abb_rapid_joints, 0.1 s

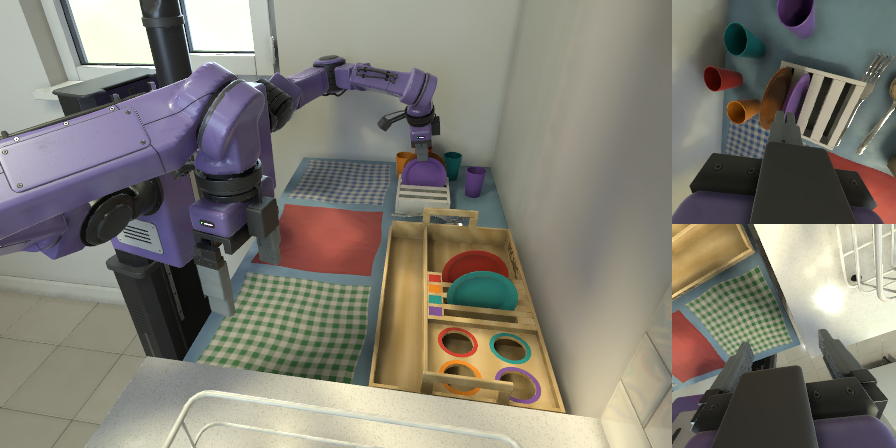R joints 155 70 54 129 -16 -123 97, 348 -260 1067, 0 0 -100, 0 -100 0, 94. L joints 151 88 35 124 -58 -133 95, 402 452 952, 4 39 -92, 27 -89 -37, 3. Torso joints 691. Base. Camera 621 -588 1405, -35 77 -54, 92 40 -2
T_ROB_R: MoveAbsJ [155.4,70.4,53.7,128.9,-16.1,-122.6,96.6], vmax, fine, tool0;
T_ROB_R: g_MoveTo 94.0;
T_ROB_L: MoveAbsJ [150.8,88.3,35.1,123.5,-57.5,-132.8,95.4], vmax, fine, tool0;
T_ROB_L: g_MoveTo 2.6;
Set_torso [691.4];
Set_base [0.0,0.0,0.0];

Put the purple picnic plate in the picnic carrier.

T_ROB_R: MoveAbsJ [155.5,70.5,53.7,128.9,-16.1,-122.7,96.6], vmax, fine, tool0;
T_ROB_L: MoveAbsJ [152.4,87.9,36.1,123.1,-53.7,-136.1,96.9], vmax, fine, tool0;
T_ROB_L: g_MoveTo 0.0;
